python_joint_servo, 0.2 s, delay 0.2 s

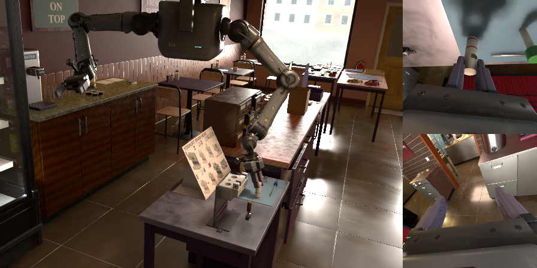R joints -8 90 -41 122 37 -18 -98, 497 -399 502, 96 14 -24, 9 -97 -22, 94. L joints -3 55 -64 88 -1 -52 132, 229 433 76, 21 35 -91, -86 50 0, 24. Torso joints 744. Base. Camera 1877 451 860, -93 -18 -32, -21 98 6
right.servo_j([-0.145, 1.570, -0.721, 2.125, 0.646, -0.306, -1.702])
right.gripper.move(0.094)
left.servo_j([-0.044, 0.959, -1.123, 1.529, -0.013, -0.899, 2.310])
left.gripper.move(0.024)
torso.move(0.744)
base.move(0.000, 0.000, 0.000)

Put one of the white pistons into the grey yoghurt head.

left.servo_j([-0.049, 0.971, -1.115, 1.550, -0.019, -0.908, 2.314])
left.gripper.move(0.000)
